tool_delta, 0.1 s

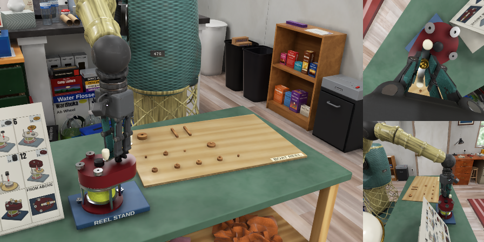R -153 451 822, 1 100 0, -80 1 60, 19. Camera 631, 1 42 91, 100 -2 0

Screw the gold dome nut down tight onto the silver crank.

R500500500500500500510
